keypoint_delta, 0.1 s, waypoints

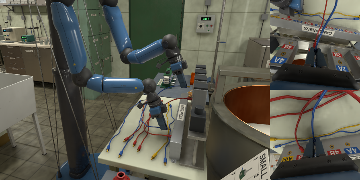R 144 530 832, 35 93 -12, 30 0 95, 11. L 246 335 916, 36 93 -11, 30 0 95, 11. Base. Camera 584, 0 37 93, 100 0 0

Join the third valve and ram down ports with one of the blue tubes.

R515500495503500511497500489 L515500495497500490503500510 B501500500
